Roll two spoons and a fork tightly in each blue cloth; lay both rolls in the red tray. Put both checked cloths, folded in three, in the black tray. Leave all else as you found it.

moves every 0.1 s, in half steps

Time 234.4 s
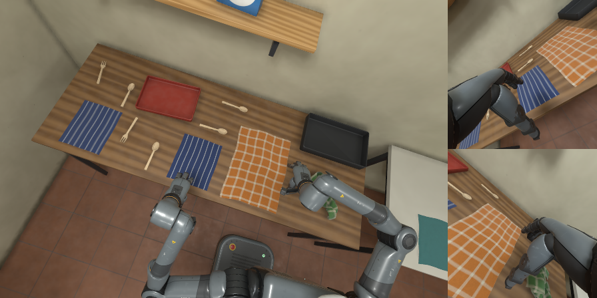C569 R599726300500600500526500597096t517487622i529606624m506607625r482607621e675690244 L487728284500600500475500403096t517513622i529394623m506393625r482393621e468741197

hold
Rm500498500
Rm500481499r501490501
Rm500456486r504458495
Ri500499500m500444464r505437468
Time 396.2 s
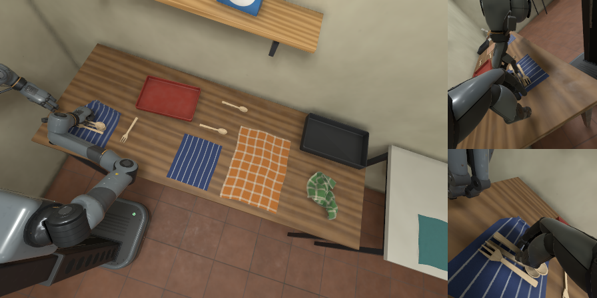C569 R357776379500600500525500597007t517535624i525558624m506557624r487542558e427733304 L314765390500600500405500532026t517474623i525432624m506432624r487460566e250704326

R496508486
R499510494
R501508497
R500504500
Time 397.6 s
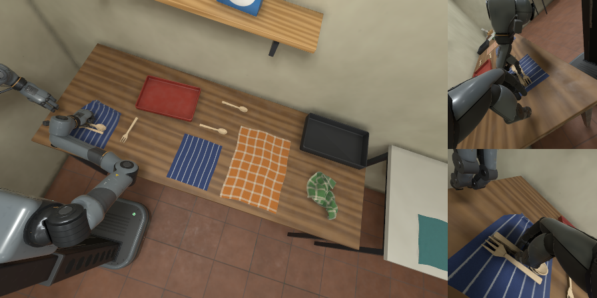C569 R357780378500600500523500597007t517535624i525558624m506557624r487542558e427734303 L314765390500600500405500532026t517474623i525432624m506432624r487460566e250704326

hold
hold
Rt500507498m500498500
Rt500503499i500498500m500499500
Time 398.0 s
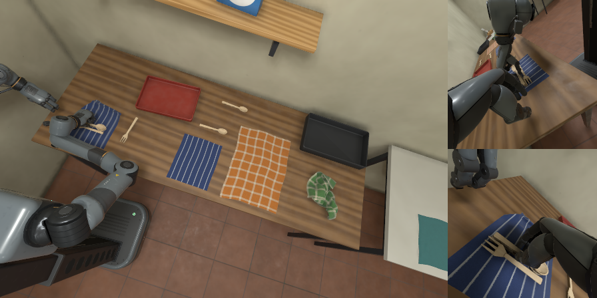C569 R357780378500600500523500597007t517535624i525558624m506557624r487542558e427734302 L314765390500600500405500532026t517474623i525432624m506432624r487460566e250704326

Rt501500500i500499500m500499500
Rt500499500i500501500m500501499
Rt500498500i500502500m500502500
Rt500498500i500503500m500503500
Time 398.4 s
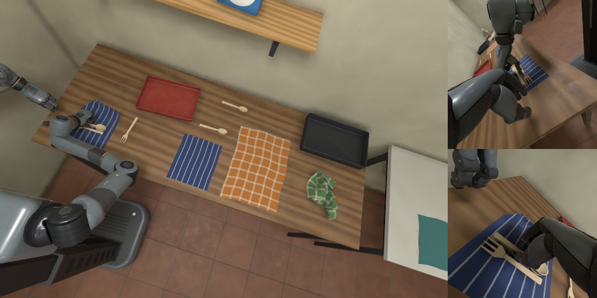C569 R357780378500600500523500597011t517533624i525560625m506559624r487542558e427734302 L314765390500600500405500532026t517474623i525432624m506432624r487460566e250704326

Rt500497500i500503500m500503500
Rt500496500i500504500m500505500r500499503
Rr500499505
Ri500503500m500503500r500498506
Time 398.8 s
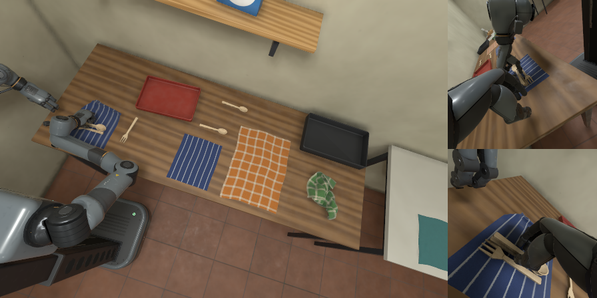C569 R357780378500600500523500597019t517529624i525564625m506564625r487541561e427734302 L314765390500600500405500532026t517474623i525432624m506432624r487460566e250704326

Rr500499505
Rm500501500r500499504
Rr500500503
hold
hold
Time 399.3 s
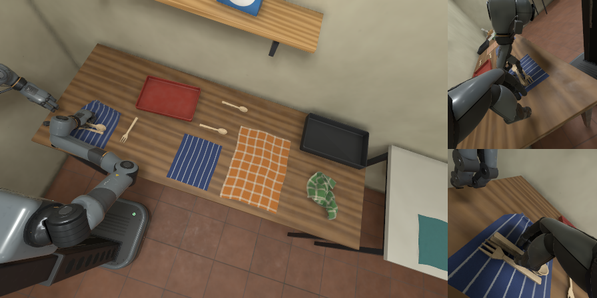C569 R357780378500600500523500597020t517529624i525565625m506565625r487540566e427734302 L314765390500600500405500532026t517474623i525432624m506432624r487460566e250704326

R500486500 L503500493
R502472499 L505502490
R505462492500496500500 L507502484
R507460489500492500500 L509502480
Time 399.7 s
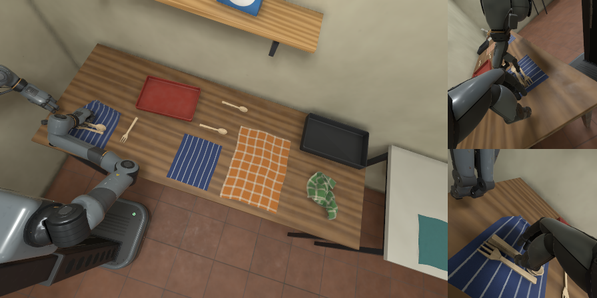C569 R357775377500600500522500598020t517528624i525565625m506565625r487540567e428733303 L315766388500600500405500532026t517474623i525432624m506432624r487460566e249704325

R506474491 L508502486
hold
R500500500
hold
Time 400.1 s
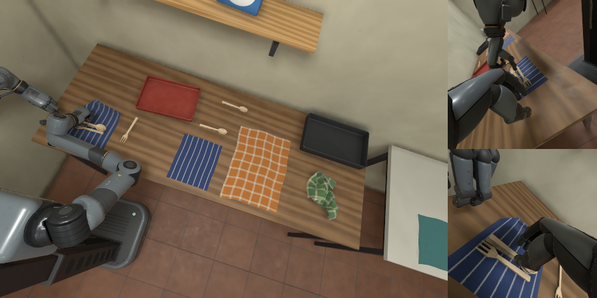C569 R358772376500600500520500598020t517528624i525565625m506565625r487540567e430733303 L316766387500600500405500532026t517474623i525432624m506432624r487460566e248704324

R499498498500498500500t500497500i500502500m500502500 Lt500504500i500496500m500496500
R504496491502486499500t500492500i501508500m500508500 L505500490t500505500i500495500m500495500
R509494485502474499500e540488492 L509502480
R516494481500468500500 L510504478500498500500
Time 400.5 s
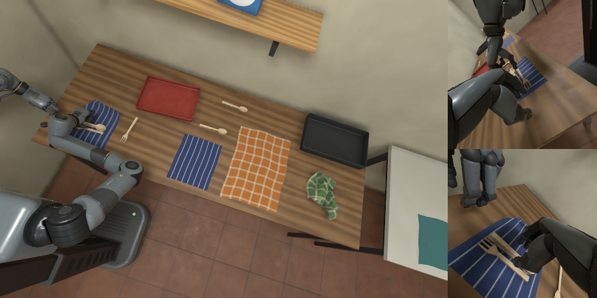C569 R358771375500600500513500599029t517524624i526570625m506570625r487540567e434732302 L316766385500600500405501532033t517478623i526428624m506428624r487460566e247704323

R518494480500468500500 L511504479
R516498476500468500500 L512504478
R516496476500468500500 L510504478499500498500
R516498476498468501500 L510504478
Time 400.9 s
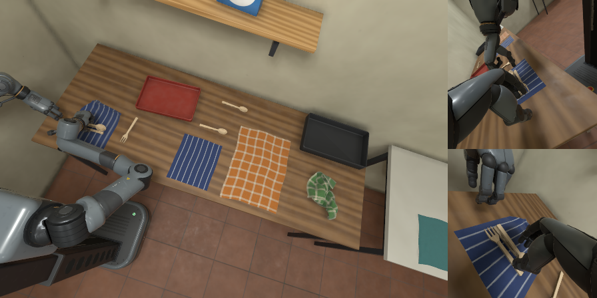C569 R362770370500600500489500599036t517521624i526573625m506573625r487540567e444729298 L319767381501600500405501531035t517479623i526427624m506427624r487460566e246704321

R516496476498468501500 L511504479
R519496477500468500500 L511504479
R519496477500468500500 L510504478
R517498478500468500500 L510504478
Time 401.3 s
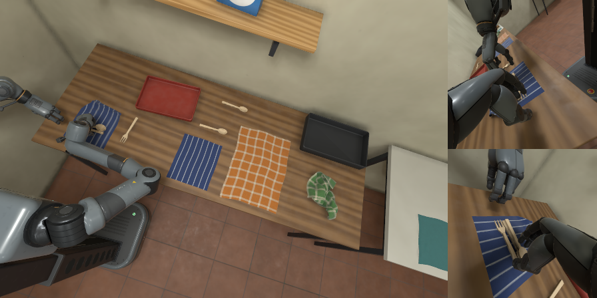C569 R366770365500600500462500593036t517521624i526573625m506573625r487540567e452726293 L321768376501600499405501531035t517479623i526427624m506427624r487460566e244704319

R516498476500468500500e537470487 L510504478499498498500
R516500476500468500500 L511504479
R514502477500468500500 L511504479
R512506478498468501500 L511506479
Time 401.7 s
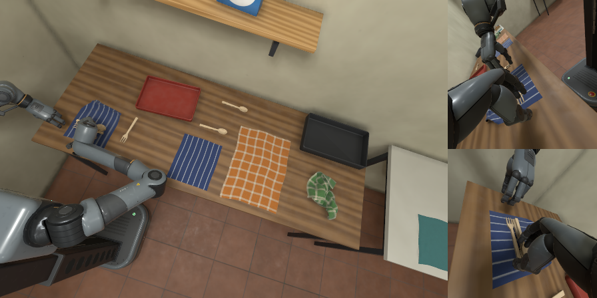C569 R369770360500600501441500581036t517521624i526573625m506573625r487540567e460720290 L324769371502600499405502530035t517479623i526427624m506427624r487460566e243703318

R511508479498468501500 L511508479
R509508480500468500500 L512508481
R509510480501468502500 L513510483
R507512481501468502500 L514512484501500497500
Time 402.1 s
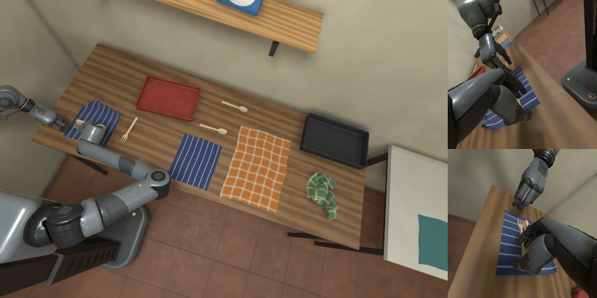C569 R371772355499600501423499564036t517521624i526573625m506573625r487540567e464715289 L326771367502600499405502530035t517479623i526427624m506427624r487460566e242704317

R507514481501468502500 L514514484
R507514481500468500500 L513514487500500500500
R507514481500468500500 L515514491
R507512484500472500500 L514514492
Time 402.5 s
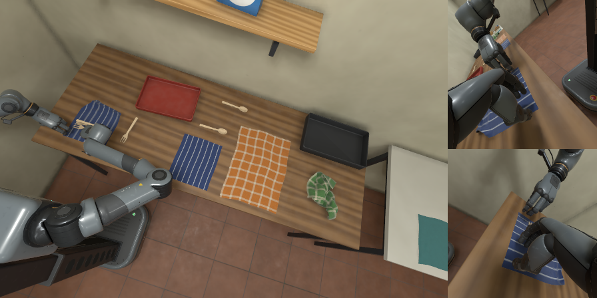C569 R373775351498600501410498544036t517521624i526573625m506573625r487540567e466710289 L329774364502600499405503530035t517479623i526427624m506427624r487460566e243706316

R504510488501476502500 L512512493
R503508489499482503500 L507510496
R502506492498488501500 L503506498
L502502499
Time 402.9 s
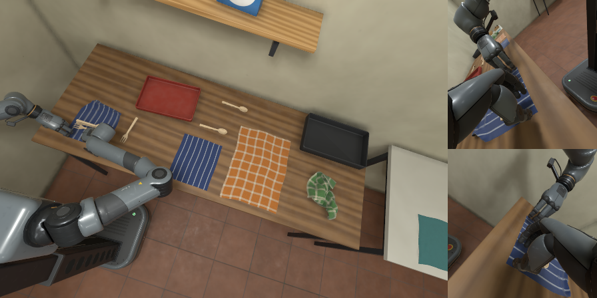C569 R373776349497600501405497531036t517521624i526573625m506573625r487540567e467707290 L331776363502600499405503530035t517479623i526427624m506427624r487460566e244707317

L502500499
hold
hold
R502502499 L500504500
R503508501 L500508500
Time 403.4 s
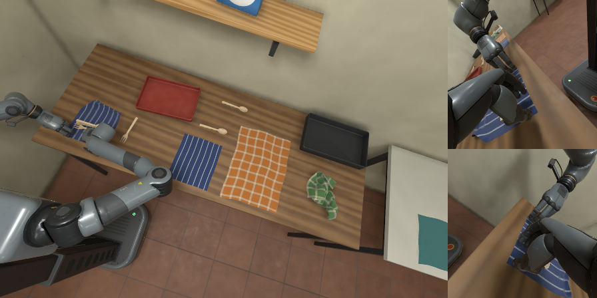C569 R373777349497600500405497531036t517521624i526573625m506573625r487540567e467707290 L331777363502600499405503530035t517479623i526427624m506427624r487460566e244708317

R501514502 L500512500
R500516500 L500516500
R500516500 L500518500
R502516499 L500516500
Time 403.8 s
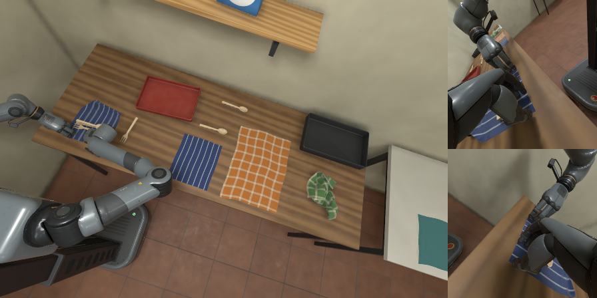C569 R374780349497600500405497531036t517521624i526573625m506573625r487540567e466709290 L331780363502600499405503530035t517479623i526427624m506427624r487460566e244709317

R502516499 L500514500
R501514502 L499514498e501500502
R501510502 L501510497
R500506500 L500506500
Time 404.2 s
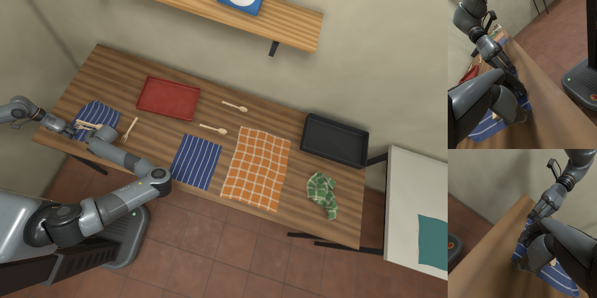C569 R374782349497600501405497531036t517520624i526573625m506573625r487540567e466710290 L331783363502600499405502530035t517479623i526427624m506427624r487460566e245710317

hold
hold
R498506501t500506500i499495500m500495500 L503502501t500496500i500504500m500504500
R497506502 L506502499
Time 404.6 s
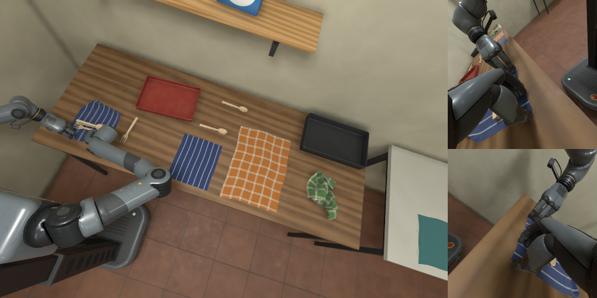C569 R374782349498600501405497531036t516520624i526572625m506572625r487540567e465710290 L331783363502600499405502530035t517479623i526428624m506428624r487460566e245710317

R494506501i499495500m500495500 L509502499m500504500
R494506501t500507500i499494500m500495500 L507502500t500496500i500504500m500504500
R492506503t501507500i499494500m500495500 L507504500m500504500
R492506503i499494500m500495500 L506504499t500497500i500503500m500504500
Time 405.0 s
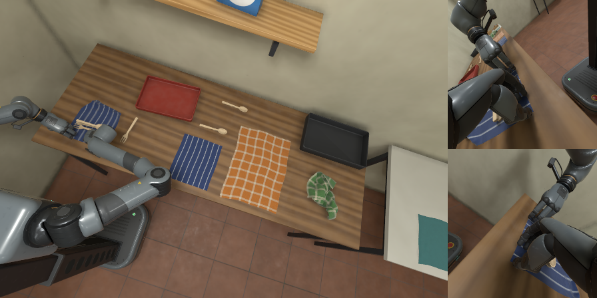C569 R373782349498600500405498531026t516523624i525565625m506565625r487540567e465710291 L333783362502600499405502530026t517476623i525433624m506433624r487460566e246711317

R492506503t501508499i499494500m500495500 L508504497t500496500i500504500m500504500
R492506503t501509499i499494500m500495500 L508504497m500504500
R492506503i499494500m500495500 L508504497t500495500i500504500m500504500
R494506501t500507500i499494500m500495500 L506504499t500495500i500504500m500505500
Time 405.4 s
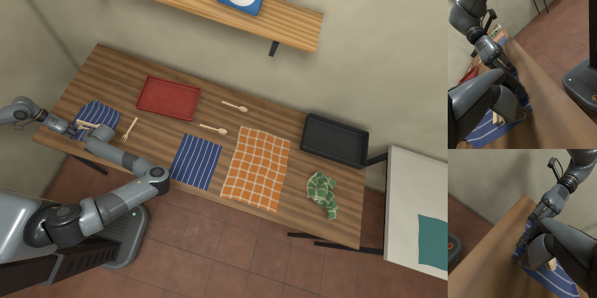C569 R371782350498600500405498531014t516528624i524558625m506559625r487540567e464711292 L334783362502600500405502531020t517474624i525437624m506438624r487460566e246711318

R494506501t500507500i499493500m500495500 L506504499t500495500i500504500m500505500
R492506503t500507500i499493500m500495500 L506504499t500495500i500504500m500505500
Rt501509499i499493498m500495500 Lt500494500i500504500m500505500
R495508503t501510499m500495500 L503504498t500494500i500504500m500505500
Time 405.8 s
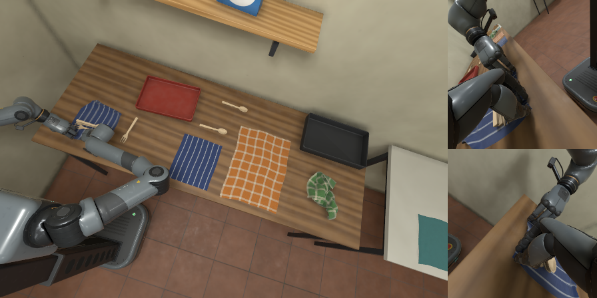C569 R370782350498600501405498531003t516532625i524550624m506553625r487540567e463711292 L335783362502600500405502530011t517470624i525442624m506444624r487460566e247711318

Rt501510499m500494500 L502504499t500493499i500504500m500505500
R497506499t500509499 Lt500493499i500504500m500505500
Rt500510499 Lt500494500i500504500m500505500
Rt501510499 Lt500495500i500505500m500505500
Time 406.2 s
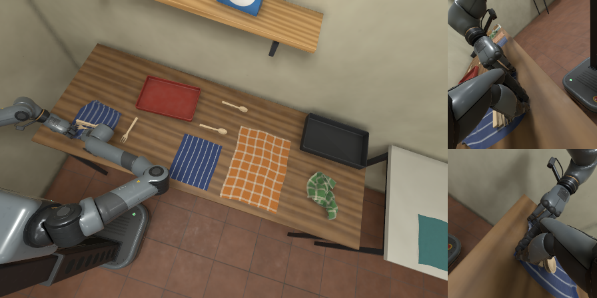C569 R370782350498600501405498531000t516537625i524549624m506548625r487540567e463712292 L335783361502600499405502531000t517464624i524446625m506449625r487460566e247712318

Rt502511497m500496498r500500499 Lt500495500i500505500m500503500
Rt502517494i499494498m500493496r500500497 Lt500493500i500505500
Rt503522492i499491497m500491495
Rt503520492r500500497 Lt500492499
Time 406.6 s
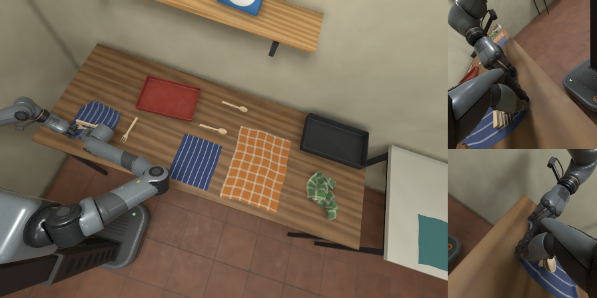C569 R370782350498600501405498531000t516540625i524550625m506547625r487540565e463712292 L335783361502600499405502530000t517461625i524450625m506452625r487460566e247711318

Rr500500497 Lt501491497i500504499m500503498
R500504500r500500497 L501502502t502485495i499508498m500506497r500500497
R500500500r500500497 L501500502t503481492i499511496m500508495
R499496503r500500497 L499494503r500500497
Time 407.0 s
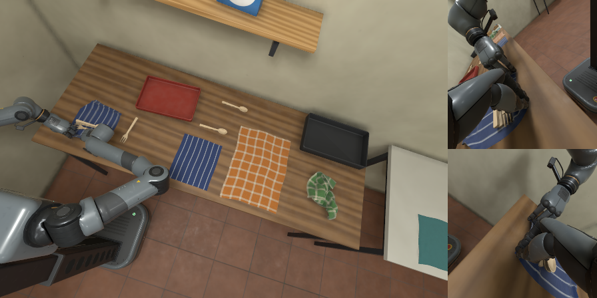C569 R370782350497600501405497531000t516541624i524549625m506546624r487540561e463712292 L336783361502600499405502531000t516458624i524449625m506453624r487460565e247712318

R499490503 L499488503r500500497
R499486503r500501498 L499486503r500500497
R502486503r500501498 L502486503m500506497r500500497
R503488505 L503488505r500500497
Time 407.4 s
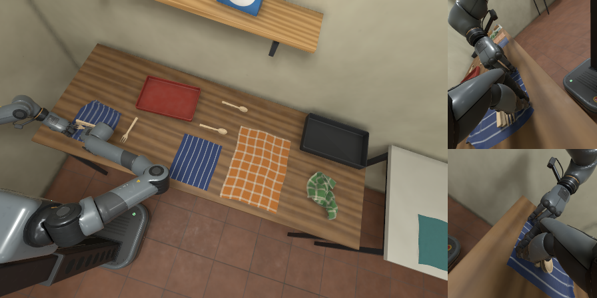C569 R370780351497600501405497531000t516541624i524549625m506546624r487541558e463710293 L335780362502600499405503530000t517458624i524449625m506454624r487460561e246711318

R503488508t501502499i500501500m500503500r500501499 L503488508
R503490508i500502500m500505500r500500503 L501490509r500499498
R503492508r500499506 L501492506t500499500i500499500m500495501r500499501
R501494506r500499507 L502494503r500500504
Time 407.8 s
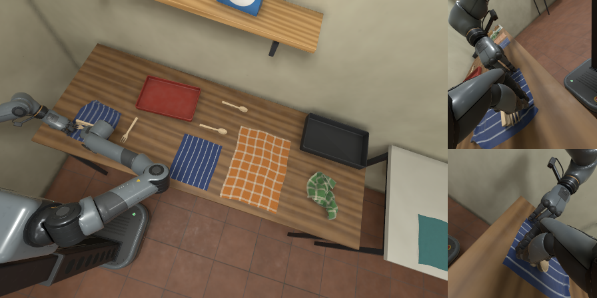C569 R370778352497600500405497531000t516539624i524549624m506550624r487541559e464709293 L336778364502600499405503530000t517458624i524449625m506454624r487459559e247710319

R500494504r500499505 L502496503t500500499i500499500m500495501r500500506
Rt501505499m500499500r500500503 L499498503
Rm500499500 Lt500498499i500498500m500499500r500500504
Rt501504499r500500501 Lt501496499i500498500
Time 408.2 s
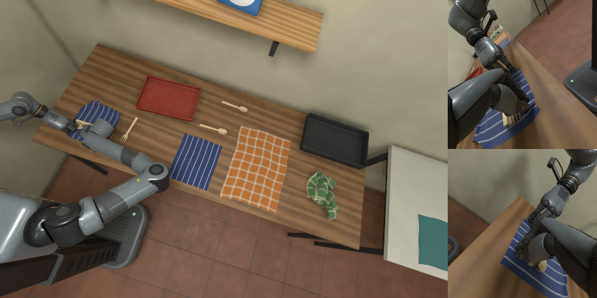C569 R370777353497600500405497531000t515539624i524549624m506551624r487540565e463709294 L336777364502600499405503530000t516461624i524450625m506449625r487459565e247710320

Rt501503499i500503500 L500500500t501495499m500501499r500500501
Rr500500501 Li500498500
Ri500503500 Lt501496499i500498500
Rt501504499 Li500498500
Li500498500
Li500498500
Li500498500
Ri500503500 Li500498500
Ri500503500
Ri500503500
Ri500503500
Ri500503500 Lt500497499
Ri500503500 Li500497500
Ri500503500 Li500497500
Ri500503500
Ri500503500 Li500498500
Lt501496499
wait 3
Rt501503499
Ri500503500
Ri500503500
Rt501504499i500503500
Ri500503500 Li500497500
Ri500503500 Li500497500
Ri500503500 Li500497500
Ri500503500 Lt501497499
Ri500503500
Ri500503500 Li500498500
Ri500503500 Lt501496499i500498500m500501500r500500499
Ri500503500 Li500498500
Ri500503500
Ri500503500
Ri500503500 Li500497500
Ri500503500 Lt501497499i500497500
Ri500503500 Li500497500
Ri500503500 Li500497500
Rt500501499i501508502m500502500 L502500499500498500500t501498499i501493502m500499500
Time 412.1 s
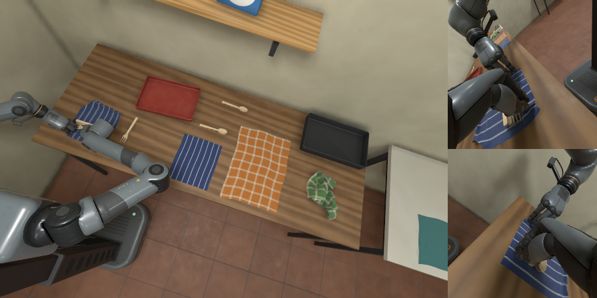C569 R370777353497600500405497531000t515539624i524549624m506551624r487540566e463709294 L336777364502600499405503530000t515461624i524450625m506450625r487459565e247710320

R499500498t500491500i501514502m500512501 L502500499500496500500t500508500i501487502m500489501r500500501
R499502498501502497500t500478500i503527501m500524501 L501502497500496500500t500520501i502478502m500477502
Rt501474500i503528500m500526500 Lt500524500i502477500m500476500r500500502
Rt501481499 L499500498500498500500i502481498m500483499
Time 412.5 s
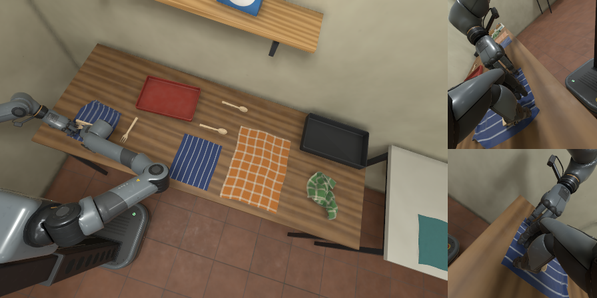C569 R370778353498600501405498532041t516518624i526575626m506575625r487540566e463709294 L336778364503600499404503528035t516480624i526429627m506427626r487459566e247710319

Rt501491499i501510498m500509499 Lt501509499
hold
L502500499i500499499
R497500499500502500500 L502502499501498502500t501500500m500499500
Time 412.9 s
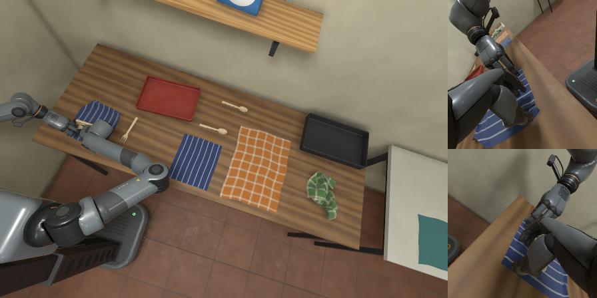C569 R370778353498600501405498532052t516512623i527581625m506580624r487540566e463709294 L336778364502600499404502527047t516485623i526422625m506422625r487459567e246710319

R496502498499504498500t500501500e499498503 L502504496499492503500t500499500
R495504496499506498500i500499500e498500504 L502504496499488503500
R494504499499508498500 L502506496501490502500
R495506496499506498500 L501506497
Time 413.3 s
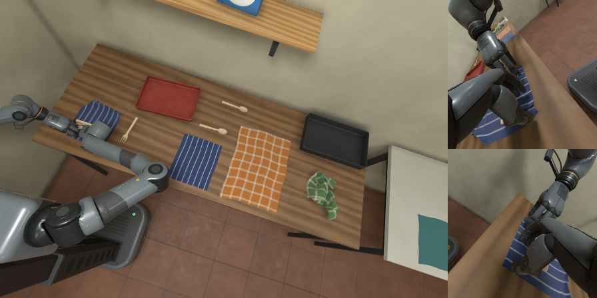C569 R369778353500600500407500536051t517513623i527580625m506580624r487540566e463710294 L337779363501600500402501521046t517485623i526422625m506422625r487459567e246710318

R498508497 L502506499500498500500
R499508498 L500508500
R500508500 L500508500
R501508502 L500508500
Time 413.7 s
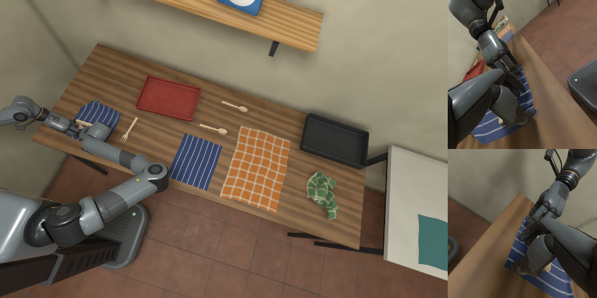C569 R369780352500600500407500537050t517513623i527580625m506580624r487540566e462711294 L337780363501600500402501520046t517484623i526422625m506422625r487459567e246711318

R500508500 L500508500
R500508500 L500508500
R500506500 L500506500
R500506500 L500506500
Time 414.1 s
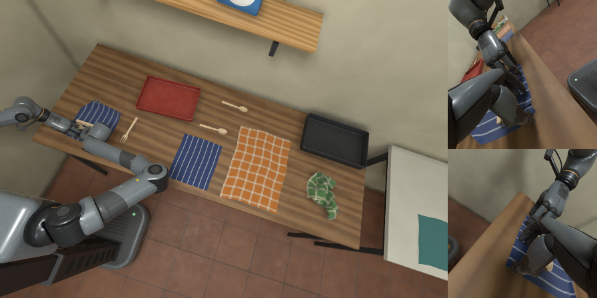C569 R369782352500600500407500537050t517513623i527580625m506580624r487540566e462712294 L337782363501600500402501520046t517484623i526422625m506422625r487459567e246711318

R500508500 L500508500
R500508500 L500508500
R500506500 L502506499
R500506500
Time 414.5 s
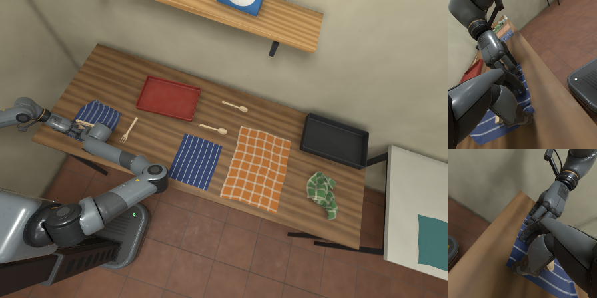C569 R369783352500600500407500537050t516513623i527579625m506580624r487540566e462712294 L337783363500600500402500520047t516485623i526422625m506422625r487459567e247712318

R500508500 L500506500
Ri500501500
R502508499 Lt501499500
hold
Rt501501501
hold
R500508500t501505500i500495500m500495500 L502506499t500495500i500505500m500505500
R498508501 L503506498
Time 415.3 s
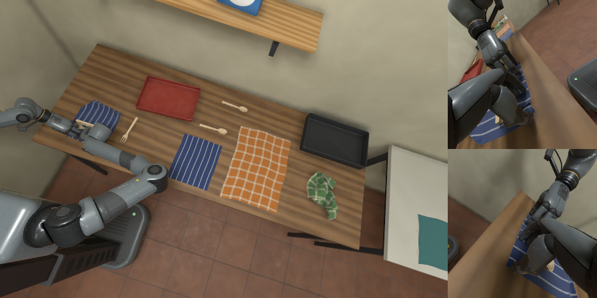C569 R369783352500600500407500537050t516513624i527580625m506580624r487540566e461712294 L337783363500600500402500520046t517485623i526422625m506422625r487459567e247712318

R497508502 L506506499i500505500m500505500
R497508502t500505500i500495500m500495500 L506506499i500505500m500505500
R497508502 L508506497t501495500
R495508503i500497500 L509506499
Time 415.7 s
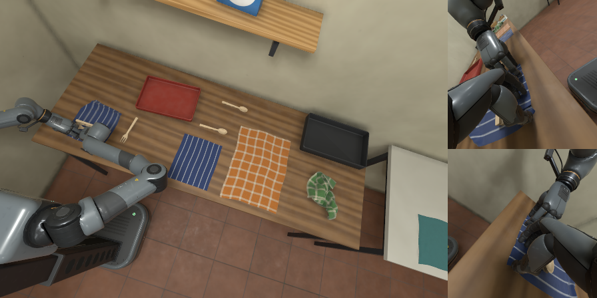C569 R368783353500600500407500536041t517516624i526574625m506573624r487540566e461713295 L338783363500600500402500520038t516484624i526429625m506429625r487459567e247713318

Rt500505500 L506506499t501495500
Rt501506499i500497499m500498499 Lt500494500
Rt501514498i500494499m500494499r500500497
Rt502519496i499491498m500491498 Lt500493500
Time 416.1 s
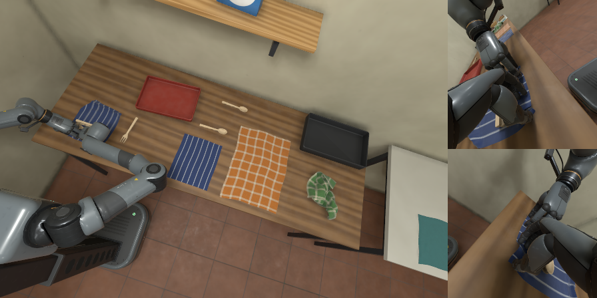C569 R367783353501600500407500537033t517521623i526570624m506570624r487540566e460713295 L339783363500600500402500520037t516483624i526430625m506430624r487459567e248713319

Rr500500497 Lt501492499i500503499m500503499r500500499
R500506500t501509498i500494499m500495499r500500497 Lt501485498i499506499m500506499r500500497
Rt500501500i500497500r500500497 Lt502480495i499509498m500509497
Rt499497502i500499501m500499501 Lt502483497m500507498r500500497
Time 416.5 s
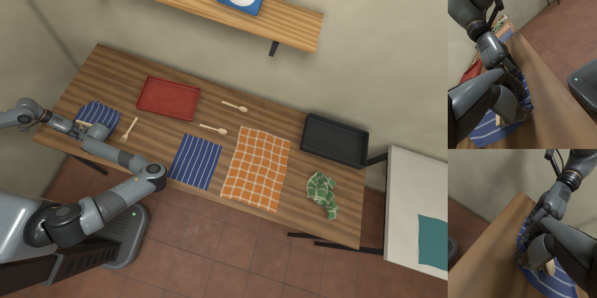C569 R367783353500600500407500536010t518536620i525563623m506562622r487540562e460713295 L338783363500600500402500520025t517476623i525434624m506434624r487459565e248713319

Rt499495502m500500501r500500497 Lt501493499i500504500r500500497
Lt500502501i500501501m500500501r500500497
Rt499496501i500500501m500500501r500501498 Lt499505502r500500497
Rr500501501 Lt499505502m500500502r500500497
